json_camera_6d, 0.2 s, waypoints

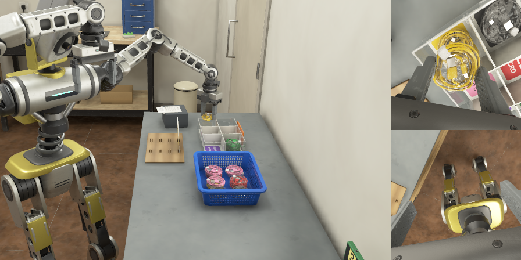R -297 -138 1219, -3 91 41, -69 28 -67, 110. L 61 -68 1890, -3 91 41, 77 28 -57, 52. Base. Camera 805, 4 -91 -41
{"right": {"position": [-0.297, -0.138, 1.219], "rotation": [0.723, 0.307, -0.620, -0.690, 0.275, -0.669], "gripper": 0.110}, "left": {"position": [0.061, -0.068, 1.890], "rotation": [0.633, -0.302, 0.713, 0.774, 0.284, -0.566], "gripper": 0.052}, "base": [0.000, 0.000, 0.000]}

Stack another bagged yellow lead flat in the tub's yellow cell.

{"right": {"position": [-0.297, -0.138, 1.219], "rotation": [0.723, 0.307, -0.619, -0.690, 0.275, -0.669], "gripper": 0.110}, "left": {"position": [0.061, -0.044, 1.899], "rotation": [0.628, -0.303, 0.717, 0.777, 0.289, -0.559], "gripper": 0.052}, "base": [0.000, 0.000, 0.000]}
